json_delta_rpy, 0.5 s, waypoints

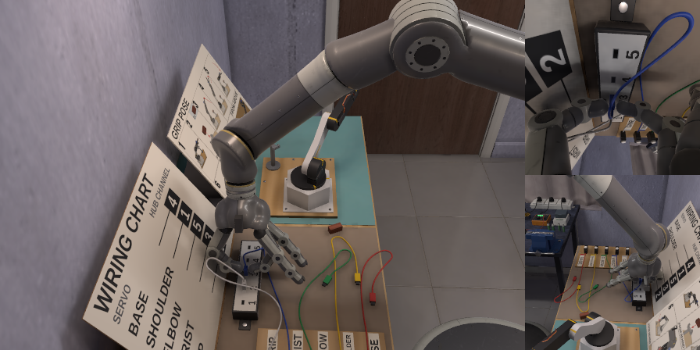R 661 278 42, -16 35 -92, -93 -37 3, 11, tips 0 -18 158, 30 118 162, 0 16 160, -30 112 167. Camera 321 830 888, 34 -66 -66, -91 -42 -5

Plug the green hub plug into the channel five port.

{"arm": {"position": {"x": -1.1, "y": -0.8, "z": 17.7}, "grip": 0.10, "thumb": {"thumb_x": 0.0, "thumb_y": -2.0, "thumb_z": 0.0}, "index": {"index_x": 0.0, "index_y": 6.2, "index_z": -5.1}, "middle": {"middle_x": 0.0, "middle_y": 3.0, "middle_z": 0.0}, "ring": {"ring_x": 0.0, "ring_y": 9.9, "ring_z": -7.6}}}
